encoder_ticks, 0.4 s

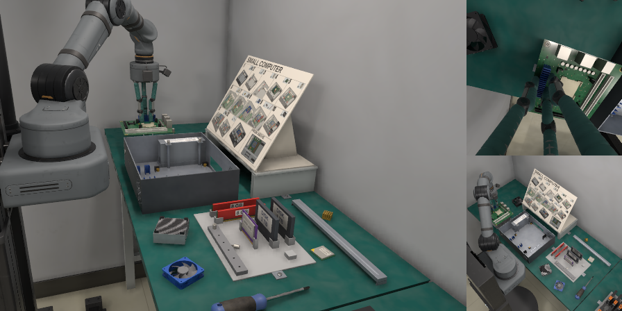R joints -85 31 44 73 -20 74 154, 339 519 108, 0 1 -100, 85 -52 0, 21. Torso joints 718. Base. Camera 102 -867 491, 37 86 -35, 93 -37 5
1080,2405,2545,2883,1818,2886,3805,21,718,0,0,2048

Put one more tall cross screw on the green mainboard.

1069,2486,2444,2966,1810,2914,3720,0,718,0,0,2048
